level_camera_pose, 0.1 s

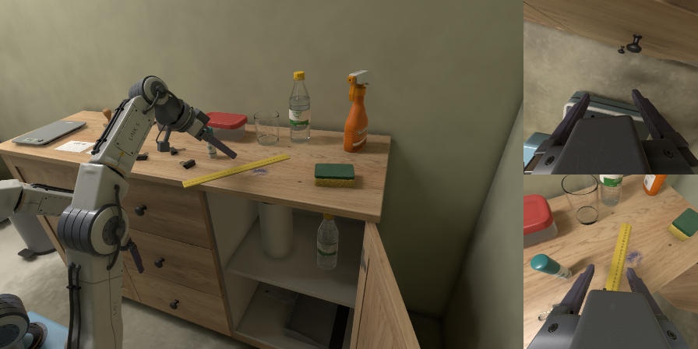R -126 351 734, 54 76 35, 55 0 -84, 61. L -494 725 679, 0 100 0, 100 0 -5, 80. Camera 1216, -4 51 86, 100 8 0
R469588433554576535555500416061 L376681420500600500600500495080

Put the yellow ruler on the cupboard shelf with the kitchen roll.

R472590431559577526542500409061
